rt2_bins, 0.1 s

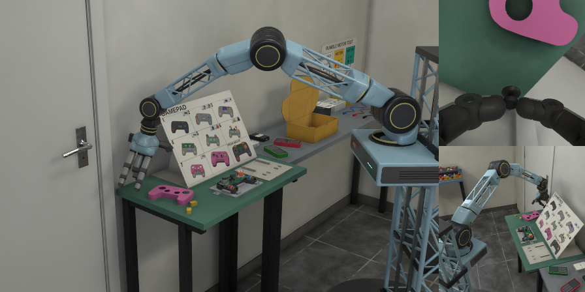R 968 -101 867, 24 -4 -97, 19 98 0, 10, tips 0 -19 158, 30 114 165, 0 15 160, -30 114 166. Camera 719 1862 1683, -3 -94 -34, -100 3 1

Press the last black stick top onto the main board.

0 110 137 130 128 128 123 255 128 128 128 128 127 128 128 128 128 128 127 128
